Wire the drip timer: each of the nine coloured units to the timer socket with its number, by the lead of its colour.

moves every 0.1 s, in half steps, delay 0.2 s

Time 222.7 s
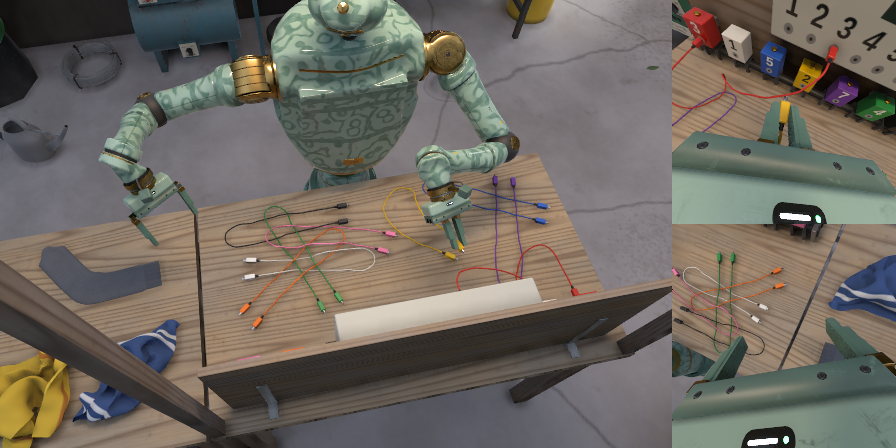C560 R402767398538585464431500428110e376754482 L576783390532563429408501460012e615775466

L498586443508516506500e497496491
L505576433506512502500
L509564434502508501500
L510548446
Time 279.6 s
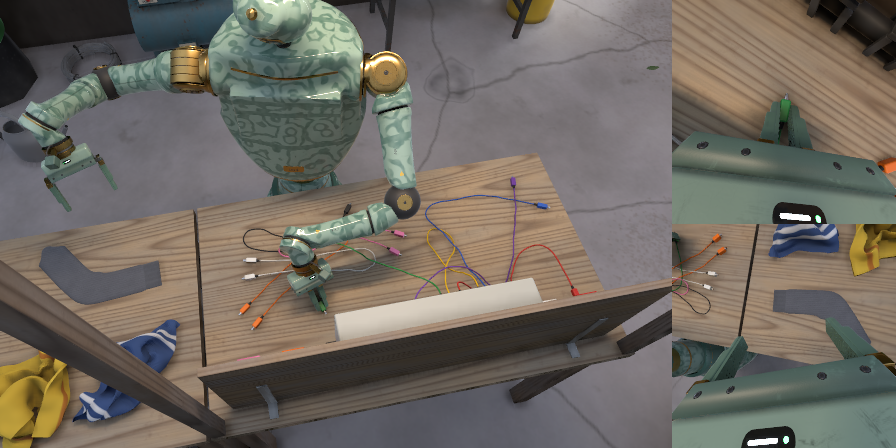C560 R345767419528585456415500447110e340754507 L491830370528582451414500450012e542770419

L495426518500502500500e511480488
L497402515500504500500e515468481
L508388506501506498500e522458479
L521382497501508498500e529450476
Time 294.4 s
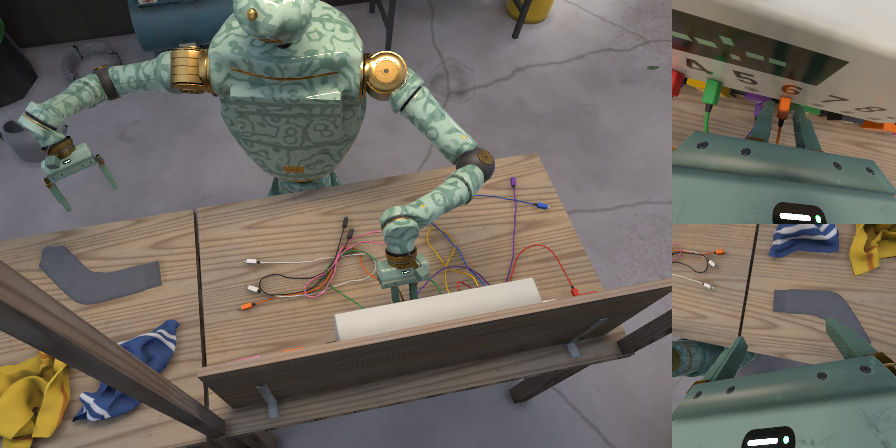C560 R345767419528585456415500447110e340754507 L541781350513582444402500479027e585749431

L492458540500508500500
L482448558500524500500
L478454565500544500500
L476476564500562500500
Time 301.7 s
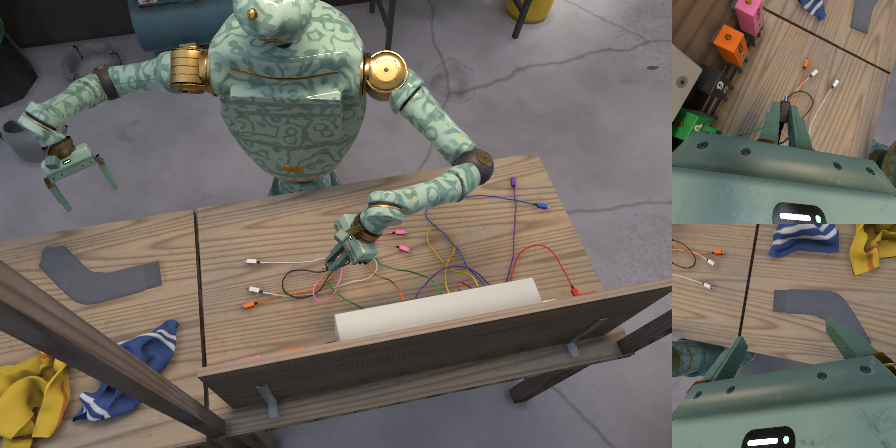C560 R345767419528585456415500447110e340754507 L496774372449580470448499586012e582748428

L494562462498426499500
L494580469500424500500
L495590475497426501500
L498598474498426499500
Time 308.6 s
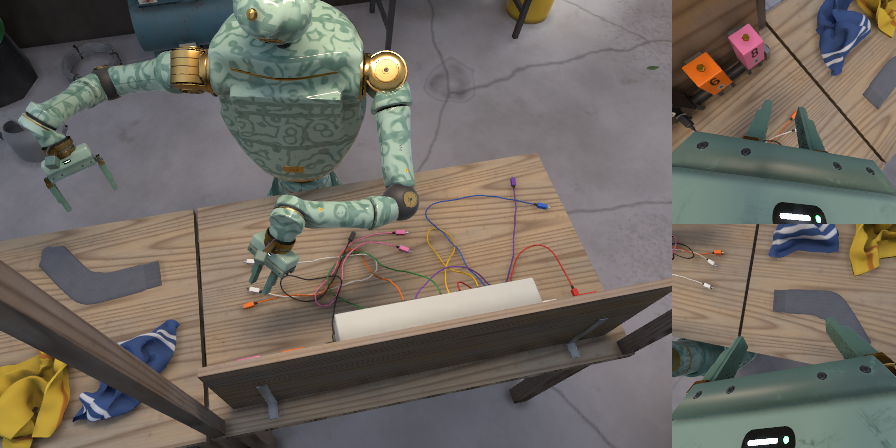C560 R345767419528585456415500447110e340754507 L450785366459582460430500571033e537761412

L461612515500542500500
L473610511500538500500
L485588507500530500500
L495562504500520500500
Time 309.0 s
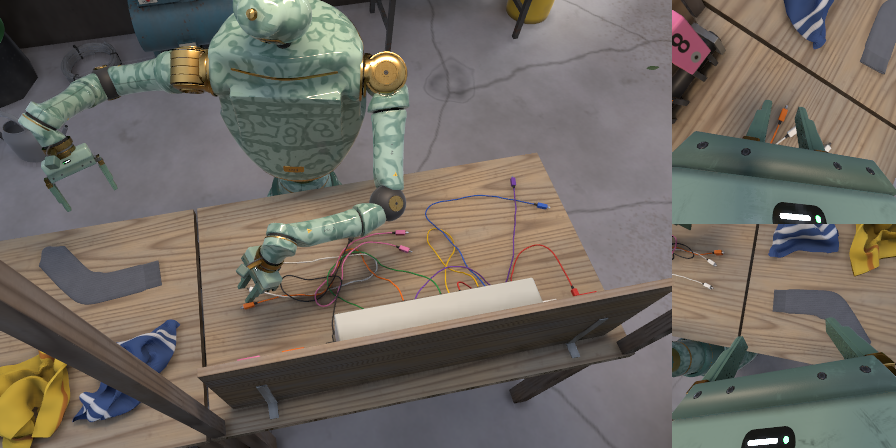C560 R345767419528585456415500447110e340754507 L440808369449582475455499589033e531769417

L499536502500510500500
L502520501500504500500
L502508501500502500500
hold
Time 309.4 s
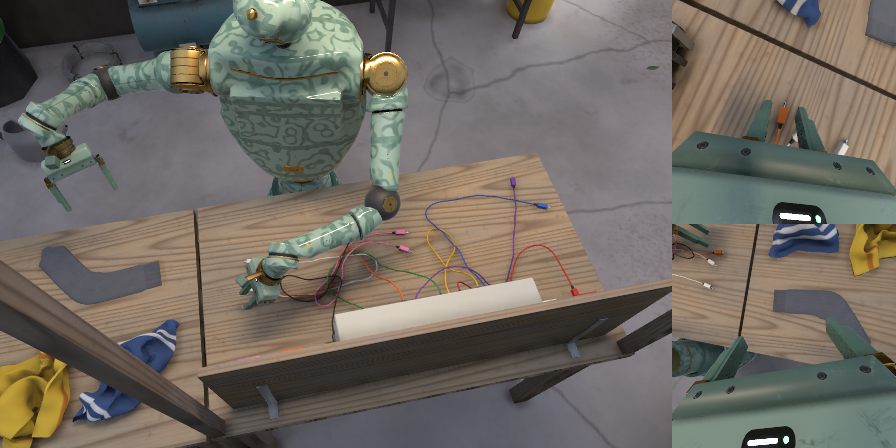C560 R345767419528585456415500447110e340754507 L439817370446582481465499594033e529772419

L500500500
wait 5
L502498501
hold
hold
L502500501
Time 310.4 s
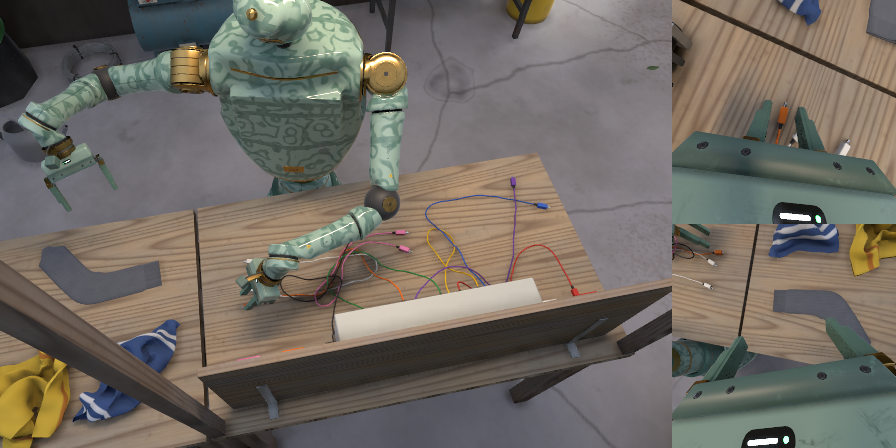C560 R345767419528585456415500447110e340754507 L439817370446582481465499594033e529772419

hold
L502504501500500500494
L499528504497502501500
L499558509497506501500
L499560509
L499542504
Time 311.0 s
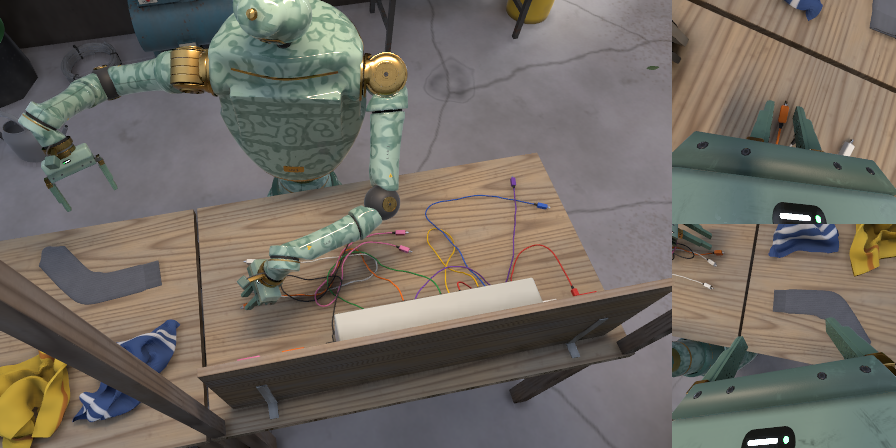C560 R345767419528585456415500447110e340754507 L439824371446582481467500594027e529774421

L501526503
L502514501
hold
hold
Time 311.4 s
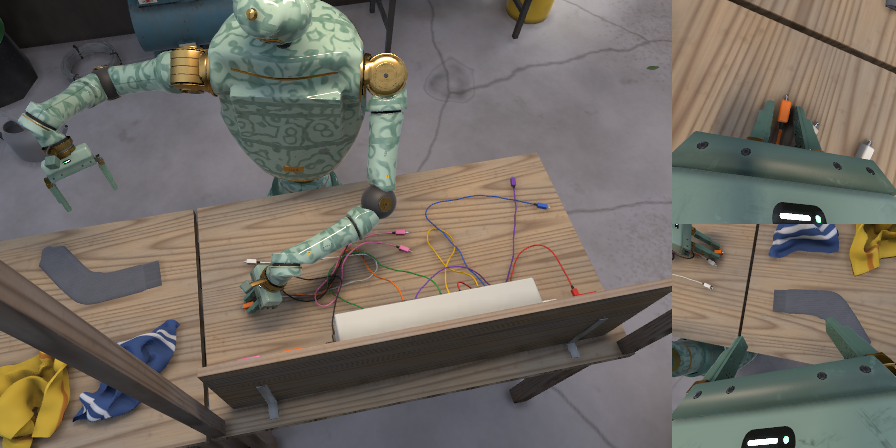C560 R345767419528585456415500447110e340754507 L439830371446582481468500595027e527776423

L500500500498500499472
hold
L501500498500500500500
hold
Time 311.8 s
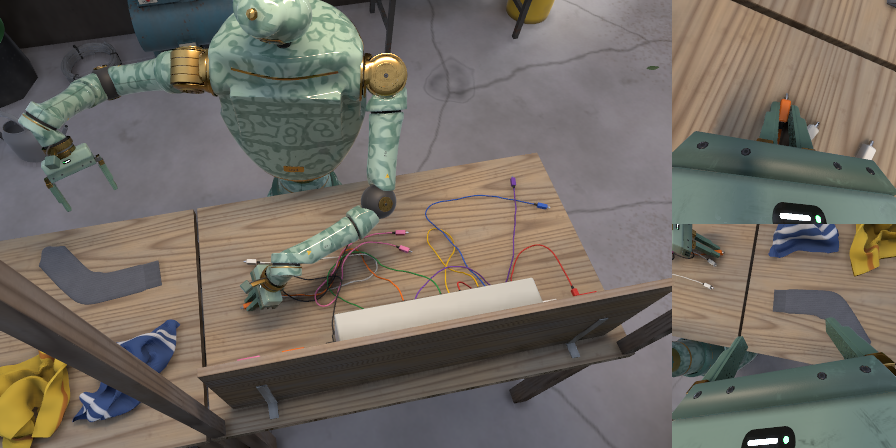C560 R345767419528585456415500447110e340754507 L439830371446582481468501595013e527776423

hold
hold
L509480504
L519454508500498500500
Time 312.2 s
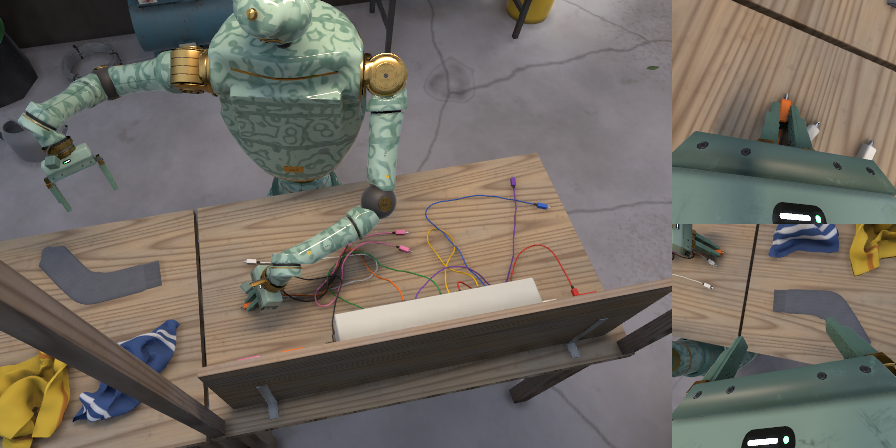C560 R345767419528585456415500447110e340754507 L439830371446582481468500595012e527776423

L530422513500484500500
L541396518500468500500
L545380523502452501500
L544376525503440499500
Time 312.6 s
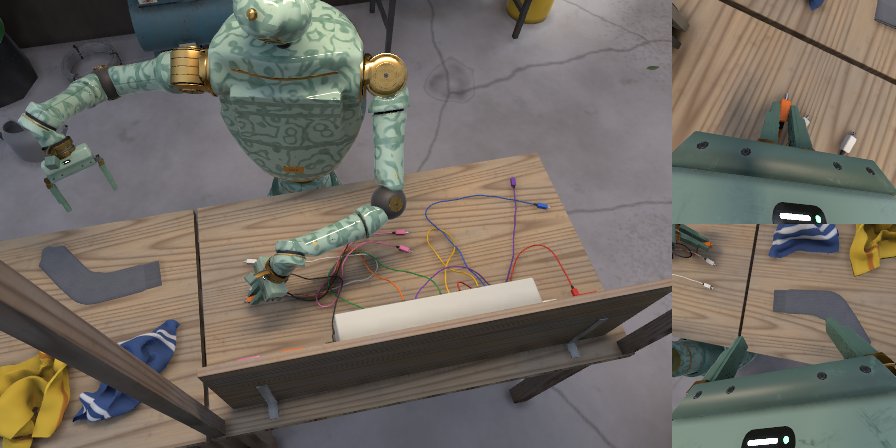C560 R345767419528585456416500447110e340754507 L445815374448582474456501590012e537775422

L543374522503434499500
L543376512501432498500
L542388481500438500500
L541404443500444500500
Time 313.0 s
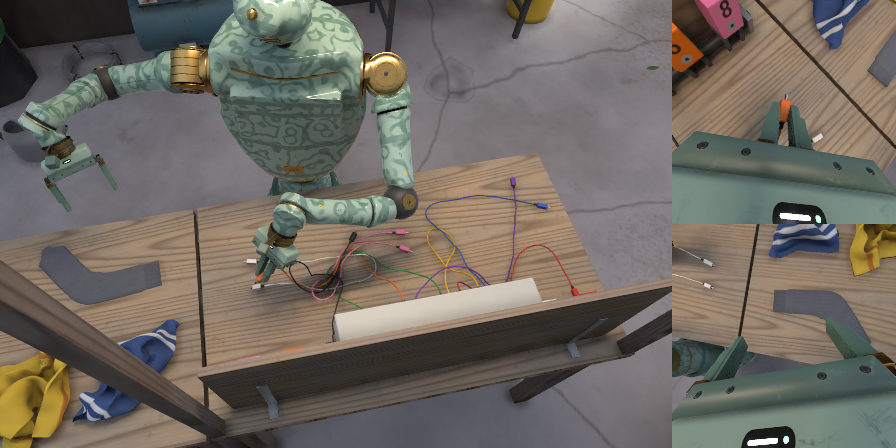C560 R345767419528585456415500447110e340754507 L455789378465582454421500561012e540769418

L544430414503448499500
L545462405502450501500
L535526427500452500500
L522586454498454499500
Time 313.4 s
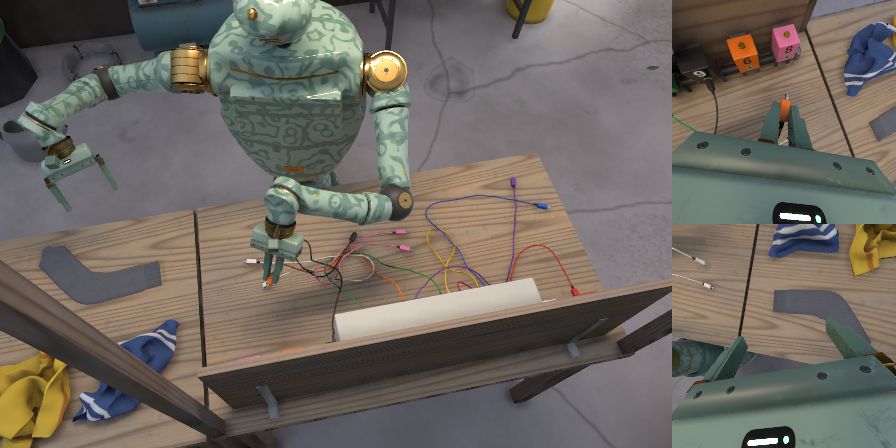C560 R345767419528585456415500447110e340754507 L464774362485582445403500526012e535759411

L512618472498460499500
L508622481497464501500
L509618477499468502500
L507606468500472500500
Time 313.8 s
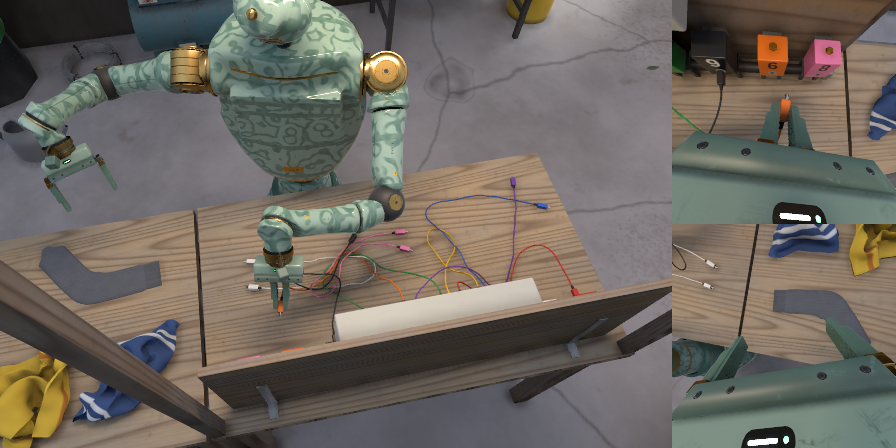C560 R345767419528585456415500447110e340754507 L468795354503582443400500495012e530766415

L506576466500482500500
L506546470500490500500
L506522480
L502510489499498502500
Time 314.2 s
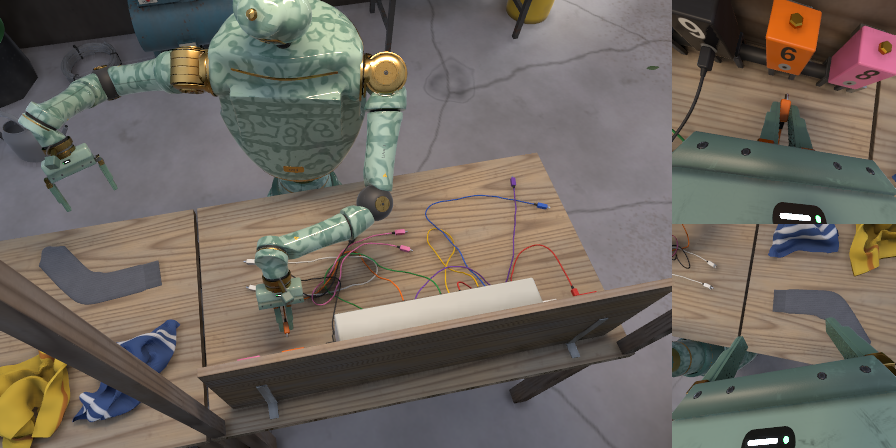C560 R345767419528585456415500447110e340754507 L469811347512582444402500480013e524768417

L501504496
L500502500e501494496
Le503494495
hold
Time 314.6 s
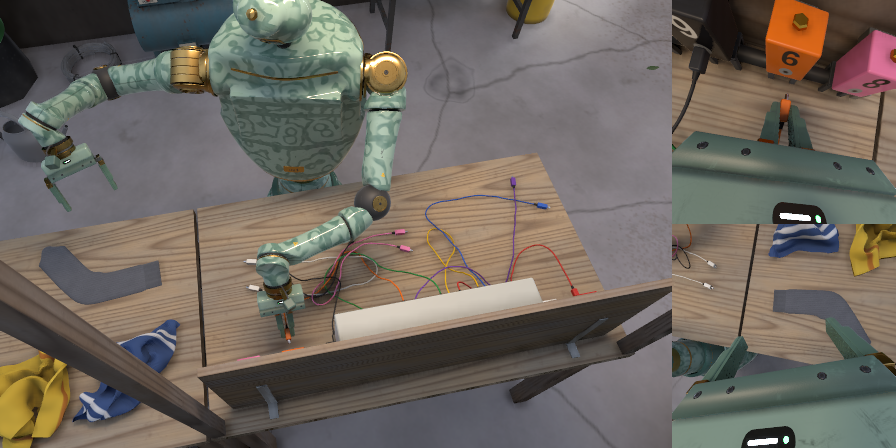C560 R345767419528585456415500447110e340754507 L470813345512582444402500479013e523767416

hold
L507498490
L512496482
L516496477501500498500
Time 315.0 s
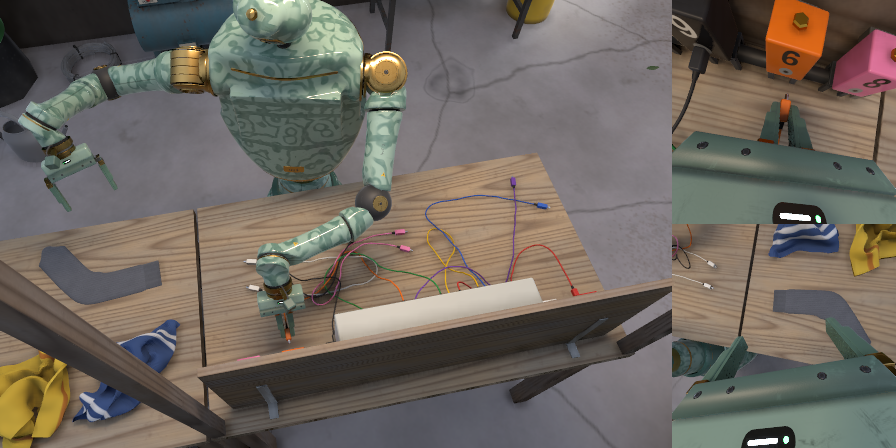C560 R345767419528585456415500447110e340754507 L470813344512582444402500479012e523766416

L514496476
L510498478
L506502480
L506502480
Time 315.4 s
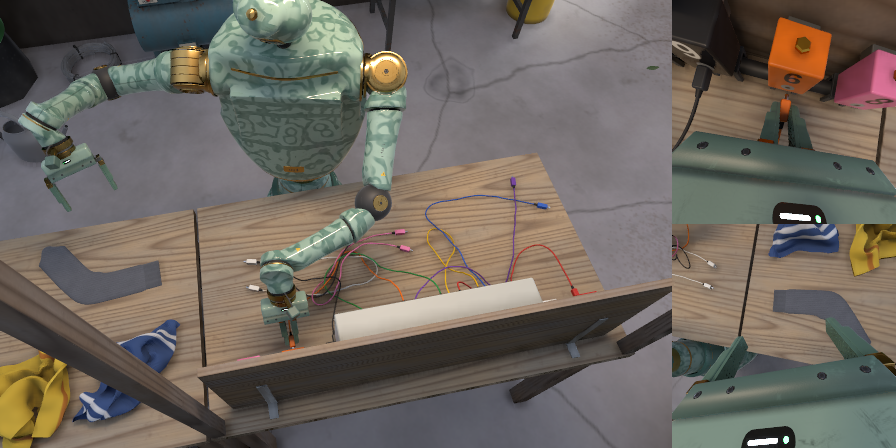C560 R345767419528585456415500447110e340754507 L473813339513582444402501479012e523764414

L505500479
L506500477
L505500475
L505500479
